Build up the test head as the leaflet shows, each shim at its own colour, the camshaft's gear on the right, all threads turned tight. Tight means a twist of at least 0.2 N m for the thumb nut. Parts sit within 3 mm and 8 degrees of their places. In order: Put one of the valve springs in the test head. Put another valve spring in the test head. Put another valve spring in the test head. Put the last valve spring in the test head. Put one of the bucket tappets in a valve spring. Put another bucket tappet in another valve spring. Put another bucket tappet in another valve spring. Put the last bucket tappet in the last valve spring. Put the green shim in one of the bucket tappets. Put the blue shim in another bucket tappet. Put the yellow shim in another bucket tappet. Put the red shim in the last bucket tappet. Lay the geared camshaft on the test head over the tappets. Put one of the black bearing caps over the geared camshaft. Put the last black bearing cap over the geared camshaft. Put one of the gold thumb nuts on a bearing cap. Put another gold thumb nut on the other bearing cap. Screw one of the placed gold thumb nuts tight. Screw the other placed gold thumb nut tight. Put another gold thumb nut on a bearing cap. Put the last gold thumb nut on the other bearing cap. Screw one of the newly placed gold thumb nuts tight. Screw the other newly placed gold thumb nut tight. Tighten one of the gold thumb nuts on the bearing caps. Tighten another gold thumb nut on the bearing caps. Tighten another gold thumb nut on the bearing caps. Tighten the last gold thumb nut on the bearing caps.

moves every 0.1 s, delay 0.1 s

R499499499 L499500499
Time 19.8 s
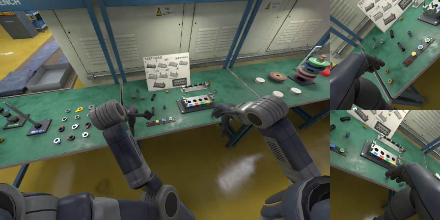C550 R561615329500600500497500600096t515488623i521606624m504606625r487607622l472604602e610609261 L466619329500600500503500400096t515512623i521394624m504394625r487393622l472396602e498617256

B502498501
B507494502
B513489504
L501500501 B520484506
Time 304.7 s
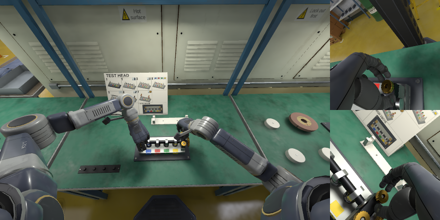C550 R525650334501600500443501582032t515523624i524571626m507570625r490540566l479539560e605610270 L468650319499600500430499571032t515477624i524430625m506430625r490460566l478461560e396583288

R501498500500452501500e514467523 L500500499500451499500e471504461
R500498500500452501500 L500500499500453500500
R500499500500452501500 L500499499501453500500
R499499500500455501500 L500499499501455500500e484491474
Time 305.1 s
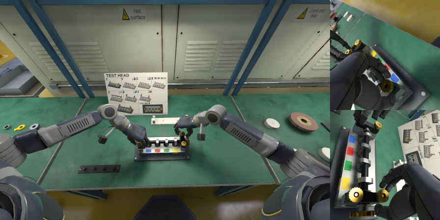C550 R526650335501600500403501524032t515523624i524571626m507570625r490540566l479539560e608599281 L468650319499600500400499506032t515477624i524430625m506430625r490460566l478461560e385584272

R499498499500458501500 L500499498500459500500e489497478
R499499499500460501500 L501500498500461499500e497523472
R500499499500460500500 L501500498500460499500e505543467
R500500499500459500500 L500499500500459500500
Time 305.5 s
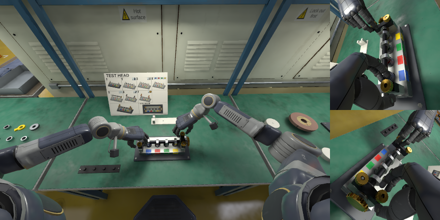C550 R525650335500600500407500462032t515523624i524571626m507570625r490540566l479539560e599595294 L468650318500600500415500447032t515477624i524430625m506430625r490460566l478461560e383592259

R500500499500457500500 L500499500500457501500e523552476
R500500499500453500500 L500500500500453501500
R500500499501450500500e461482530 L500499501501448501500
R500500499501447500500 L499499501501446501500
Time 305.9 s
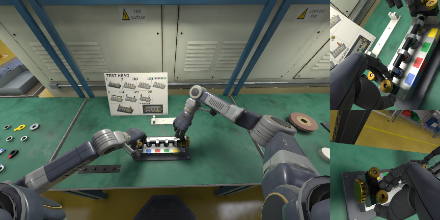C550 R525650335500600500451500413032t515523624i524571626m507570625r490540566l479539560e584589307 L469650318501600500466500406032t515477624i524430625m506430625r490460566l478461560e397615251

R501499500500452500500t500505500i500494500m500496501 L500500500500451501500t500495500i500504500m500505500
R501499499500472500500 L500501498500471501500
R501500499500491500500t500505500i500494500m500495500 Li500504500m500505500
Rt500506499i500497499m500497499 Lt500499500i500504500m500503500
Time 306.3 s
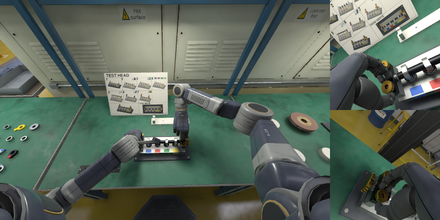C550 R525650335500600500504500400024t515527624i524565626m507567626r490540566l479539560e575585311 L469649319501600501522501402024t515473624i524433625m506434625r490460566l478461560e412627251

R500500499500508499500t502517495i499491497m499492497r500500497l500501498 L500501499499508501500t500494498i499502499m500502499l501500499
R500500499500528500500t503528489i498487495m499487494l501500497e518505492 L500501499499528501500t502478493i498509497m499509496r500500498l501500498
R500499499500546500500t503526490i498487496m499488495r500500497l501500497 L500500499500546500500t503466485i497515494m499515492r500500497l501500497
R500499498500553500500t504525491r500500497l501500498e540516475 L499500498500553500500t503463483i498516494m499516492r500500497
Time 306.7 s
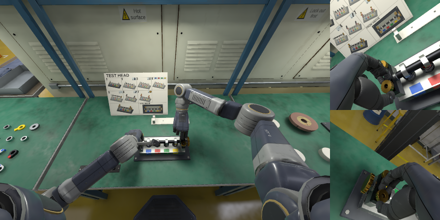C550 R526650335500600500477500403018t514531624i524564625m506563624r490540564l479539557e582588308 L469650318500600500494500400018t517470624i523437624m506437624r490460565l479461558e400618251

R500499498500553500500t505523492m500490496r500500497l500500498 L499500498500553500500m500516493r500500497l500500497
R500499498500548501500t505521493i498489497m500492497r500500497l500500498e537515469 L499500499500548499500t501466485r500500497
R500499499501544501500t504518494i498491497m500493498r500500497l500500498 L499500499500543499500t500470486i498514495m500516493r500500497l500500498
R500499499501541500500t504514496i498493498m500496499r500501497l500501498 L499500500500541500500t499475490i498511496m500512495r500500497l501499498
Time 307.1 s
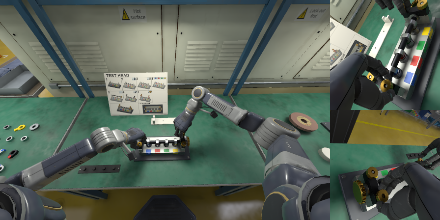C550 R526650335501600500422500437018t514530624i524563625m506563624r490540561l479539555e594593299 L468650318499600500434499425016t517469623i524438624m506437624r490460561l479461555e386599256

R500499499500540500500t503510497i499495498m500497499l500501498e523511470 L500500500500540500500t499479492i498509497m500510496l501499498e498470528
R500499499500540501500t503506498i499496499m500499499r500501498l500501498 L500500501500539499500t498482494i498508498m501509497r500499498l500499498
R500499498500542501500t502505499r500501499 L500499500500542499500t498484495i499507498
R500500498500545500500t502508498i499494499m500497499l500501499e510519468 L500499500500546500500t498485495i499506498r499499498l500499498
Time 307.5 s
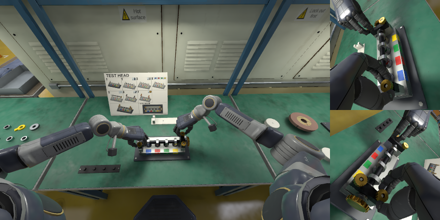C550 R526650335500600500400500501020t515529624i524564625m506564625r490541557l478541552e607599282 L468650319499600500402499482018t517469623i524437624m506436625r491460558l479459552e384586270

R500500499500547499500t502514497i499492498m500495499r499502499e503523470 L501500500500548500500t498486496m500509497r499499499l500499499
R500500499500548500500t503517495i499491497m500493498 L501500500499549500500t499485495
R499500499500548500500t503518494i498490497 L501500499499549500500t499483494r500498499e530495542
R499500499500551500500t504517495i498491497 L501500499500551500500
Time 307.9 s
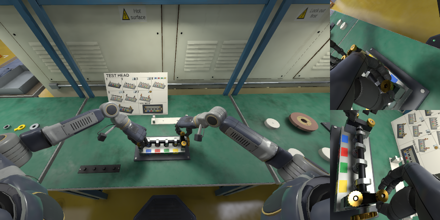C550 R526650335500600500419501558019t514530624i524563625m506564625r490542556l478541551e607607272 L468650319499600500410499543018t516470624i524437624m507436625r490459557l478458551e391586282

R500499499500554500500t504515496i498492498m500495498 L501499499500554500500t499480493i499507498m499510496e538489541
R500499500500556500500t504514496i499493498m500496498 L501499499499556500500t499478493i499508498m499511496
R500500500500552499500t503510498i499495499m500497499 L501499499499552500500t499483495i499506499m499509497e539487532
R500499499500533499500t501504499i500499500m500499500 L502499498500533500500t500494498i499502499m500503499
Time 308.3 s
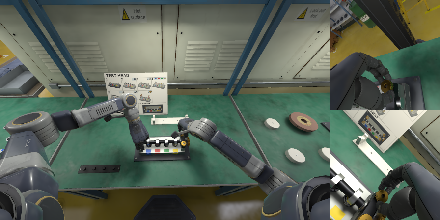C550 R525650335499600500493500600019t514529624i524563625m506563625r490543556l478541551e589624268 L468650319500600500475500597018t516470624i524438624m506436625r490457556l478458551e410580301

Rt500500499i500501500m500501500 Lt500501500i500499500m501499500
Rt500499500i500503500m500502500 Lt500502500i500498500m501498500
R500500499500497499500t501498500i500504500m500504500 L501500498500497500500t499503500i500497500m501496500
R500501499500478499500t501497500i500505500m500505500 L500500499500478500500i500497500
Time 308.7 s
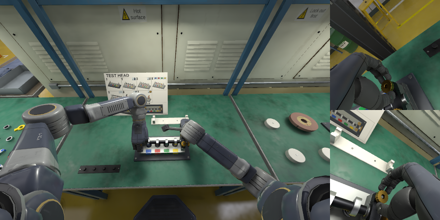C550 R525650335499600500512500599024t513526624i524565625m506565625r490543556l478541551e586625269 L468650319500600501494499600023t517473624i524436625m507435625r490457556l478458551e412580302

R500501499500456499500t501497500i500504500r500499502l500499501 L500500499500457500500t499502500e471510477
R501500498500446499500t501498500r500498507l501498506 L499499499500447500500m500498500r500501501l500501501
R501500497499445500500m500501500l500499504 L500499499500446500500t500502500i500498500r500501502l500502504e463511463
R501500498499447500500i500501500r500499503 L500500499500448500500t499501500m499498500r500502506l500501503
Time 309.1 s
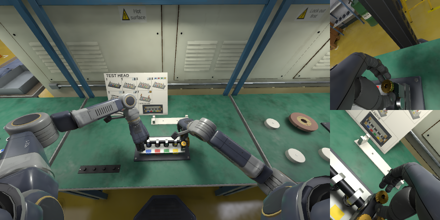C550 R525650335501600500451501587031t514524624i524570625m506569625r490541561l478540555e603614269 L468650319500600501436499577028t516475624i524433625m507431625r490458557l478459552e397584290

R501499500500450501500r500500502l500500502 L500500499500450500500t499501500i500498500r500501504l501502503e470507460
R501499500500452501500r500500502 L500499499500452499500l501501504e474503461
R501499500500452501500 L499499498500453499500i500498500r500500502
R500498500500453501500r500500502l501500502 L499500499500454500500i500499500l500499503e481494469
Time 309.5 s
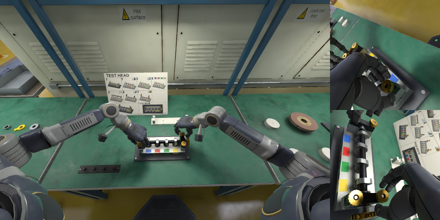C550 R526650335502600500405501531032t515523624i524570625m506570625r490541564l478540557e608600280 L468650319500600500401500514031t515476624i524431625m506430625r490459561l479461557e386586272

R499498500500456501500 L500500499500456500500i500499500r500500502l500500502e487494476
R499499499500458501500 L501499498500459500500i500500501r500500502e494515472
R500500499500459501500l500499501 L502499498500459499500r500500502e505541466
R500499499500459500500 L501499500501459500500r500500502e513548468
